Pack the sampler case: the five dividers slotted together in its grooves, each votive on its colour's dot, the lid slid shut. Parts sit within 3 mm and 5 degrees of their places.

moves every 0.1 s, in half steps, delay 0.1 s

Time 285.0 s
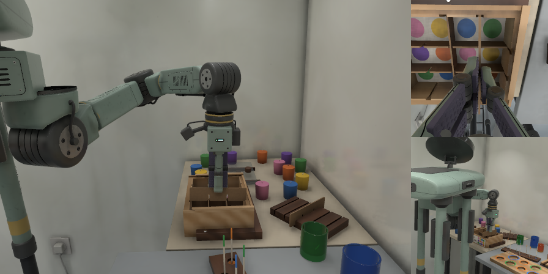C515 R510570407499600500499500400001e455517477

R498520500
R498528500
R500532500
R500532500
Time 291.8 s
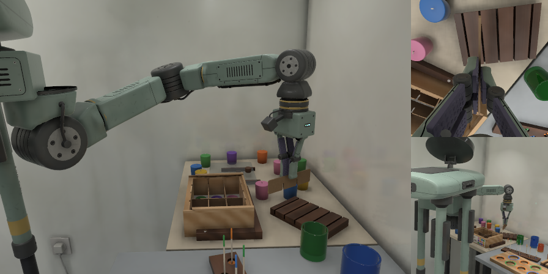C515 R545563414500600500539500408001e475512465

R377492549499540506500
R375492549499542506500
R383492546499540506500
R398494540499534506500
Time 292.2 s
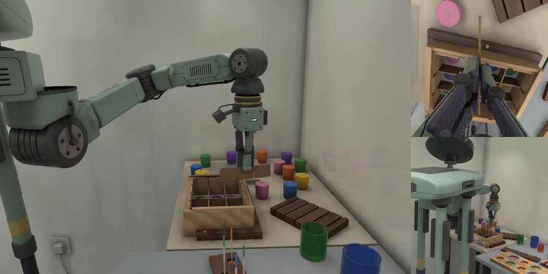C515 R523562424497600500514500401001e453514478

R420498533499526506500e422494520
R446510521499518506500e443476508
R469518512501510504500e462484505
R488516504e488498502
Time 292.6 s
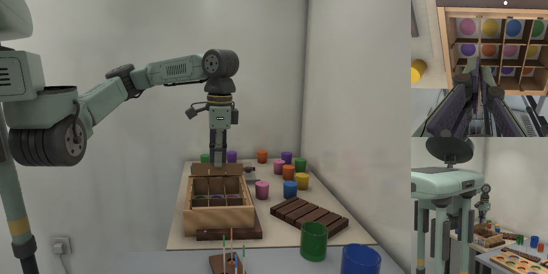C515 R510563429494600500499500400001e440512480

hold
hold
hold
R500510500
R500520500
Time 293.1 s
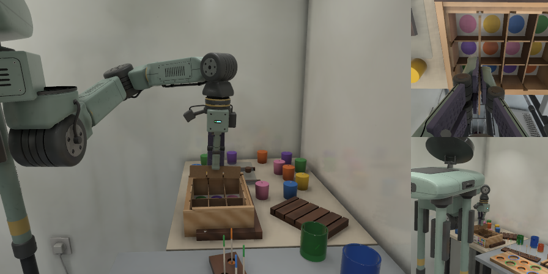C515 R510564429494600500499500400001e440513481

R502522500
R502520500
R504512499
R504506501500500498500
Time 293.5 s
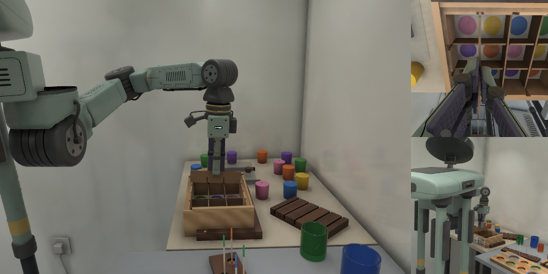C515 R510569429494600500499500400001e441514481

R502504500499500496500
R498506500499500492500
R498508500499500492500
R496514501499500492500
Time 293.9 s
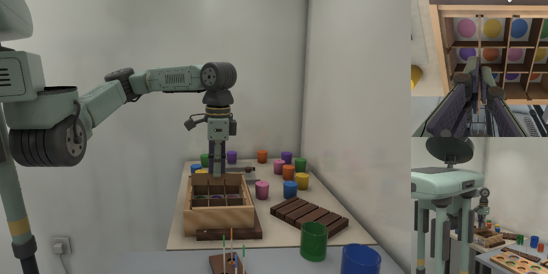C515 R510570429498600500499500400001e438516482

R498522500
R498528500
R500532498
R500532500
